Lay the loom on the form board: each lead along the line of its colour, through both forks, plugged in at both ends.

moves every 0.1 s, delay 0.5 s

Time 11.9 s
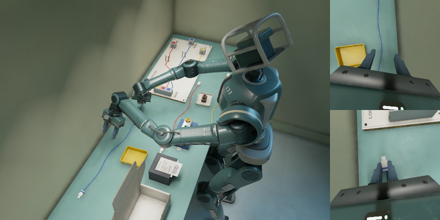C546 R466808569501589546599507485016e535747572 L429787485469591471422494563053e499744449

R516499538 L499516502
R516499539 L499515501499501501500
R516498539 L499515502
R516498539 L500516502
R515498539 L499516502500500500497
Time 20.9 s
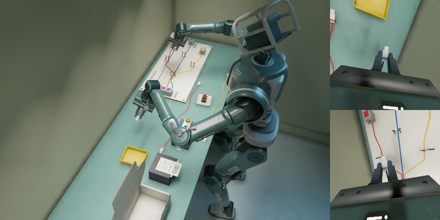C546 R516785673485591538592527471016e600736657 L465786517463593493410466529016e519753457

B494465494
B494467494
B495469494
B495472495
B496475496
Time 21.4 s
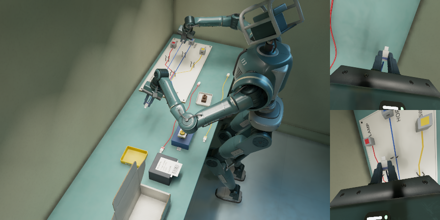C546 R530785694486591538591527468016e614736676 L476785540463593494411466531016e528753478

B496478496
B497481496
B498485497
B498489498
B499493499
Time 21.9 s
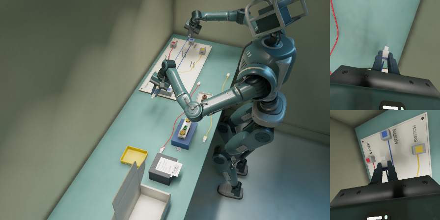C546 R543785712487591538590527466016e626736692 L484785558463593495412466533016e535753495

B499496500
hold
hold
R500500500500500500500 L500500500500500500500
R500500500 L500500500
